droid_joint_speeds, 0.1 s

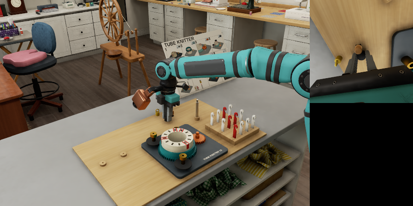R joints -10 11 94 4 74 -77, 754 140 30, 0 6 -100, -100 6 0, 23. Camera -82 839 674, 71 -54 -46, -63 -78 -5

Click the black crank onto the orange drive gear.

[-0.11, -0.19, 0.06, -0.17, 0.21, 0.07, 1.00]
